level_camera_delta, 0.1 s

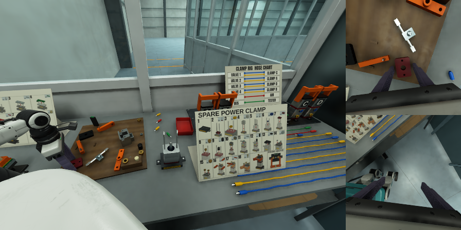R 363 213 -117, 0 100 0, 81 0 -59, 128. L -463 510 321, 0 100 0, 59 0 -81, 66. Base. Head 36 36. Camera 541, 0 59 81, 100 0 0

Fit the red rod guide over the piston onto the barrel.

R500500500 L500508500500500500500 B500500500 E500500
